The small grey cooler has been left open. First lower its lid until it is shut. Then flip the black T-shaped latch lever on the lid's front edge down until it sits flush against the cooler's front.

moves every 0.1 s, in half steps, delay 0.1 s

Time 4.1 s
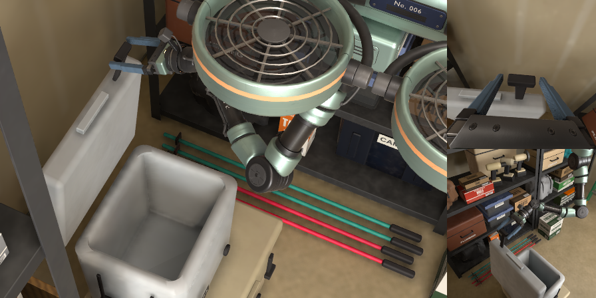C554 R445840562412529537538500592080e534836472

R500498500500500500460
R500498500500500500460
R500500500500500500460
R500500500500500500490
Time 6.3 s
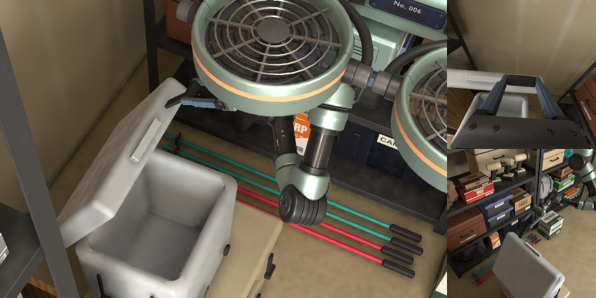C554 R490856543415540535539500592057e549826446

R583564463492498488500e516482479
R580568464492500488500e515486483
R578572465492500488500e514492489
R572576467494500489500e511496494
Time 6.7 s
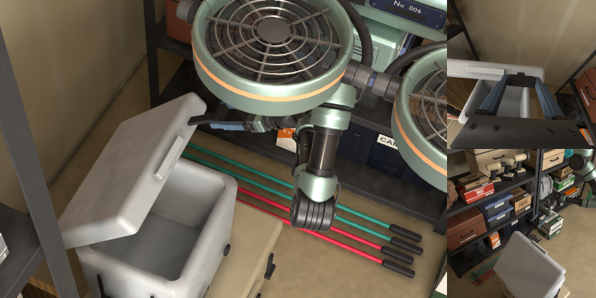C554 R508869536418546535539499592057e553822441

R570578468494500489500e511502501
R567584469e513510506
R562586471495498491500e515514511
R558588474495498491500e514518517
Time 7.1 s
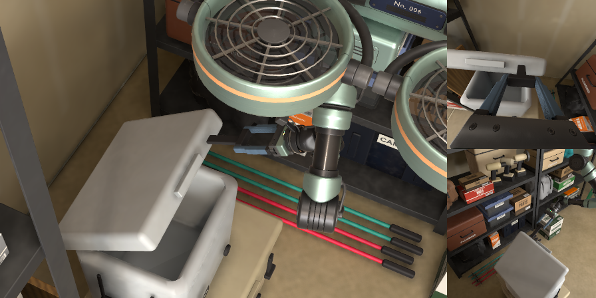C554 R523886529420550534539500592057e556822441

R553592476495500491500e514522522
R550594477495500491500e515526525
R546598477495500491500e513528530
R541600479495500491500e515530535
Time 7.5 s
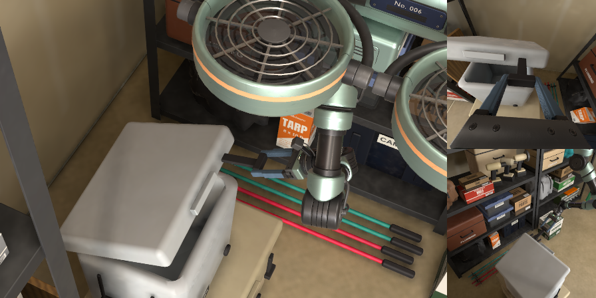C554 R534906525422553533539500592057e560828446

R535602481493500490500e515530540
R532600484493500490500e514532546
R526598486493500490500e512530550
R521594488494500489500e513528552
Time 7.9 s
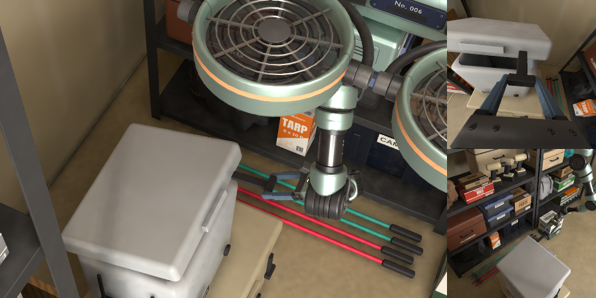C554 R542927521424556532539500592057e563835456

R516582490e512524550
R510570492495500491500e509522548
R508560493e507518543
R505550494
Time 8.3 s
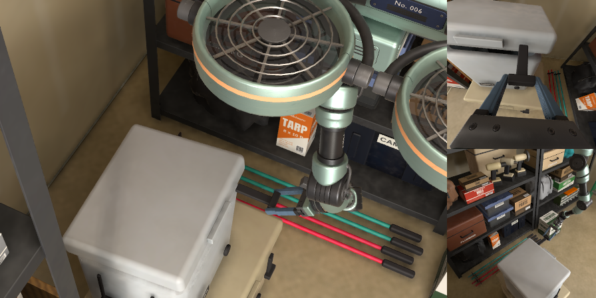C554 R546944520426560531539500592057e566841468

R503542495496500494500
R503538495
R504534495496500494500
R502530496496500494500
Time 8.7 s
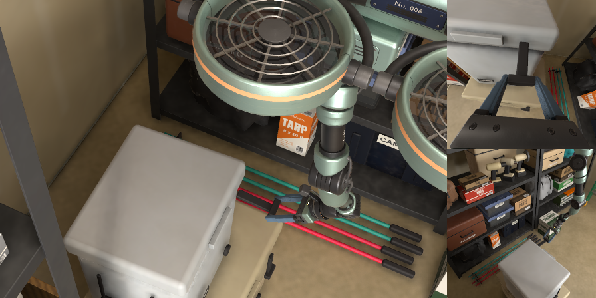C554 R547952520427561531539500592057e569845478

R502532496495500491500
R499528497
R496518498
hold
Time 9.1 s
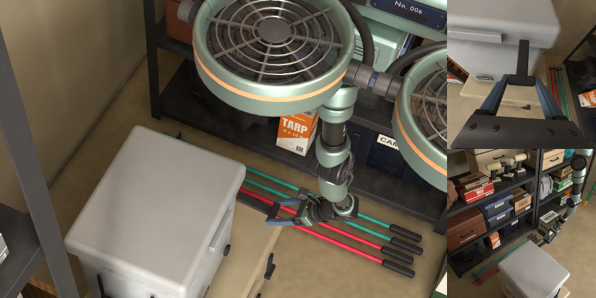C554 R547956520428562531539500592057e570846486

R496512498
hold
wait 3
R499510497e490506480
Re484512462
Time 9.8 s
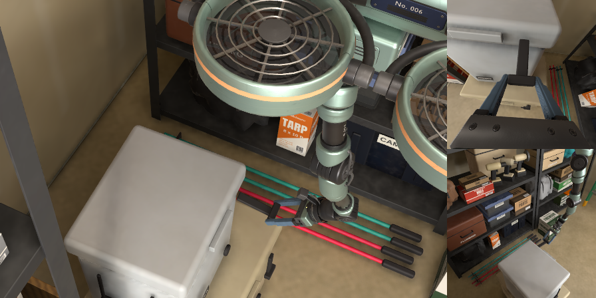C554 R547957520428562531539500592057e571846487

Re484514453
R499508497e487514448
Re487516443
Re487518443
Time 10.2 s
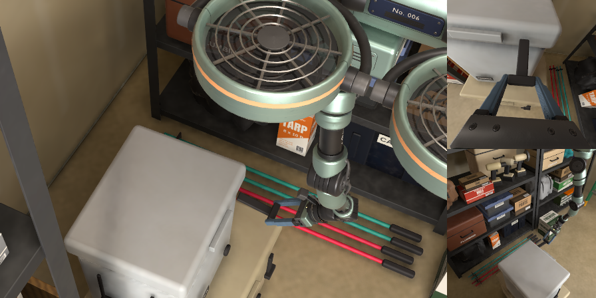C554 R547957520428562531539500592057e568849479

R499506497e488520444
Re489522447
Re489522448
Re489522453
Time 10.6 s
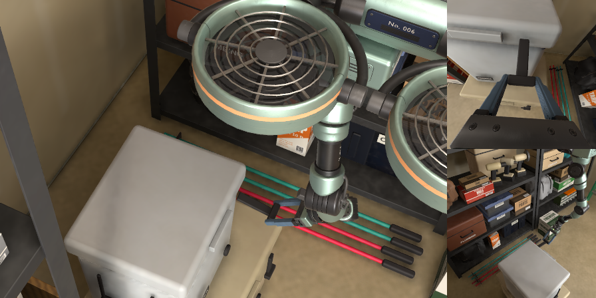C554 R546957520428562531539500592057e566854469

Re491522456
Re492522459
Re493520464
Re493518468
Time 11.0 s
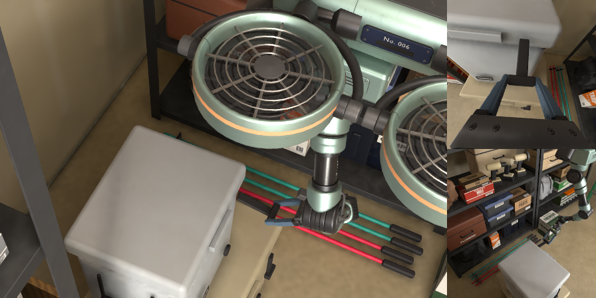C554 R546957520428562531539500592057e565860460

Re493518472
R499506497e494516475
Re496512480
Re496508485
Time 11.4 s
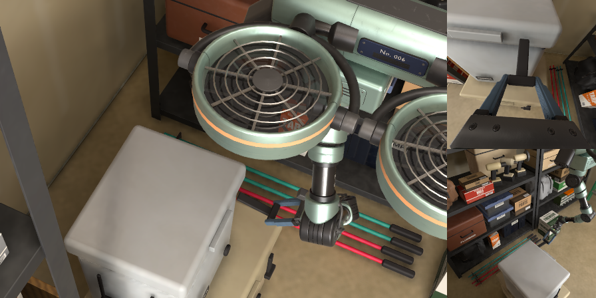C554 R546957520428562531539500592057e564864455

hold
Re497502492
hold
hold
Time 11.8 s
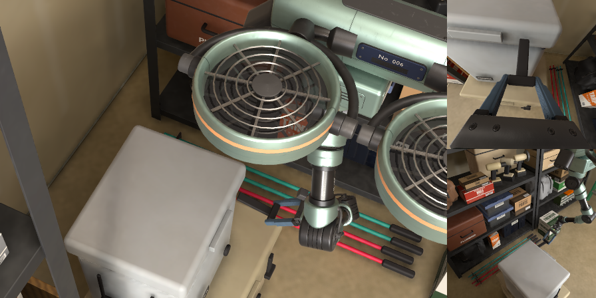C554 R546957520428562531539500592057e564866453

hold
R496524500495500491500
R490544502
R481560509494498489500
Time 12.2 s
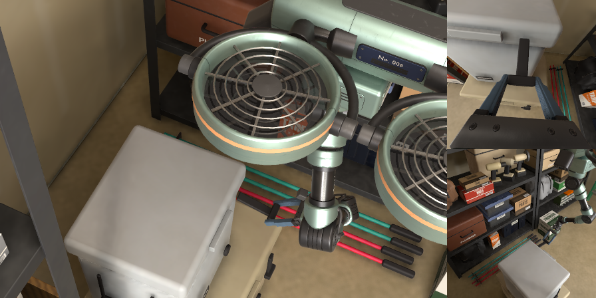C554 R546959520429563531539500592057e564866453

R469570514491500487500e491520533
R456572519493500486500e484520535
R447568520494498484500e489518534
R444554521491502487500e488514530
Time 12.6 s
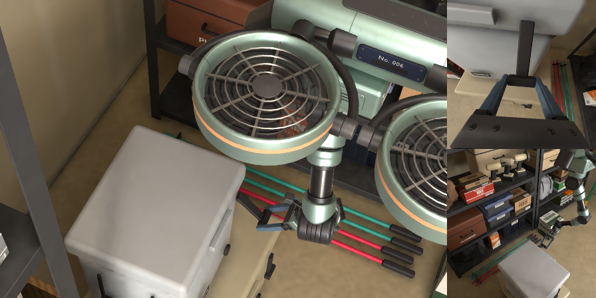C554 R540972523433568529538498592057e563870461

R445540519495500487500e488510521
R453528516e493510521
R464518512496502498500e493506515
R475510506501498507500e499510522
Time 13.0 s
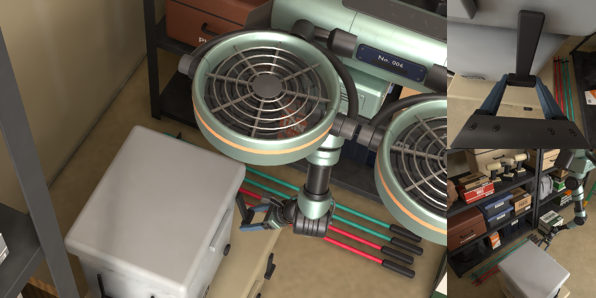C554 R529980527437573527539500592057e561873466

R480508504504500515500
R481506502506500520500
R483506503508500521500
R483504503507500523500
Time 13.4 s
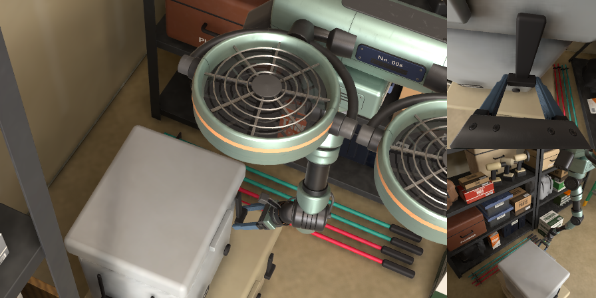C554 R524981529430564530538499592057e561875472

R483504503507500523500
R483504503506500520500
R485504504504500515500
R485504504503500508500
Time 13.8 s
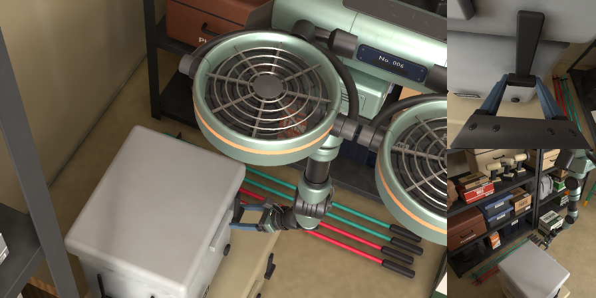C554 R522981530421552533539500592057e563878483

hold
R488504501
hold
R491504500501500503523
R496502500
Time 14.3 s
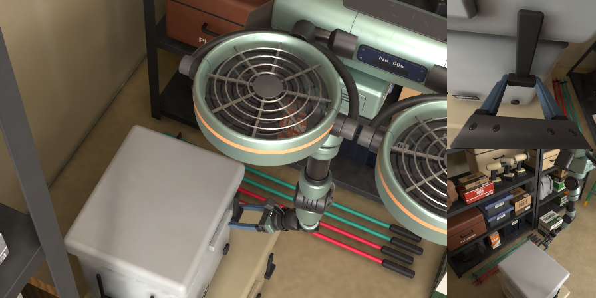C554 R522981531419549534538500592057e563879486

R500500500
hold
R503498499
R513492495498500499500
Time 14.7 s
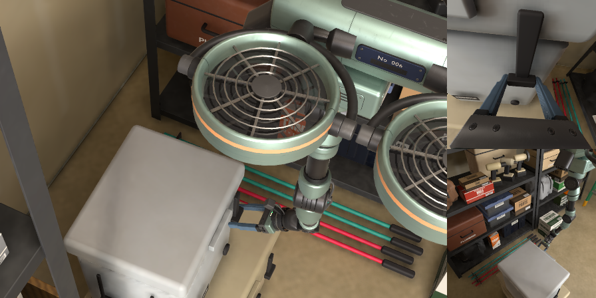C554 R522981531419549534538500592058e564879486

R525482489497500497500
R541470482498500495500
R555460477497500492500e493480429
R558456474496500489500e492476430
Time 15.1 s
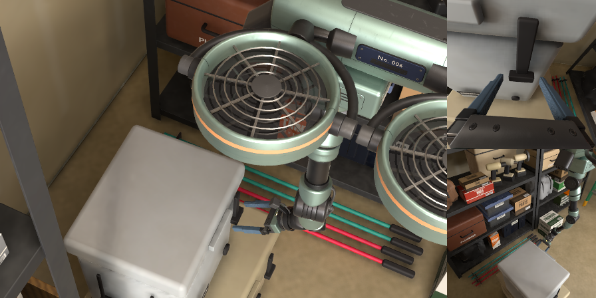C554 R527977528421551533538500592080e563877477

R555458477496500489500e497476439
R541466482497500492500e500482456
R527476488497500497500e501488474
R513488495e501496487
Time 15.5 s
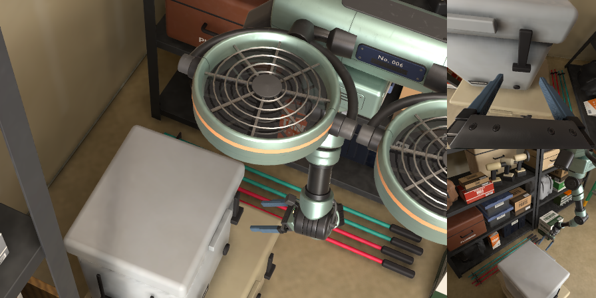C554 R539968523425558531538500592080e562872464

Re499500497
R500500500
hold
hold
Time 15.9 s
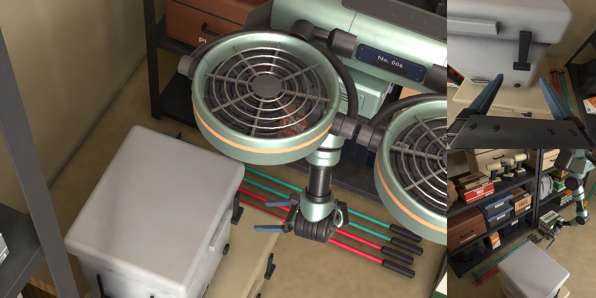C554 R540967523425558531538500592080e562871462

hold
hold
hold
hold
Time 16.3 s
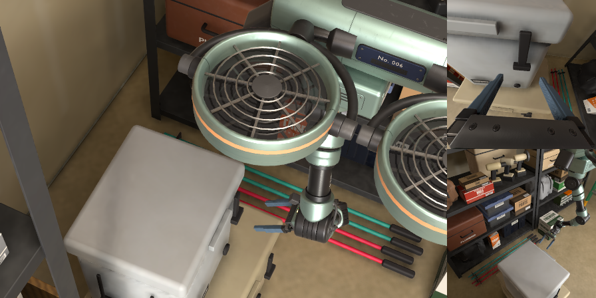C554 R540967523425558531538500592080e562871462

hold
hold
hold
hold
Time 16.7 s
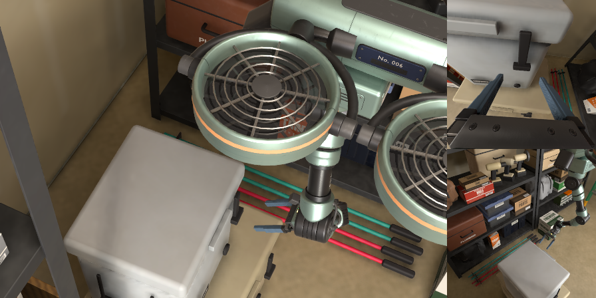C554 R540967523425558531538500592080e562871462

done
